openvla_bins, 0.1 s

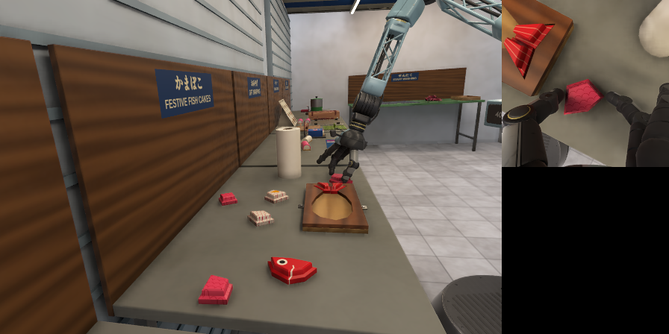R 345 24 1167, -33 93 15, -23 -24 95, 76, tips 0 -51 176, 30 125 157, 0 48 178, -30 125 157. Base. Camera 1127, -7 -96 -26

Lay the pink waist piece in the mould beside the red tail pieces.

128 128 128 128 128 128 122 128 131 128 128 129 127 128 125 128 128 129 127 128 128 128
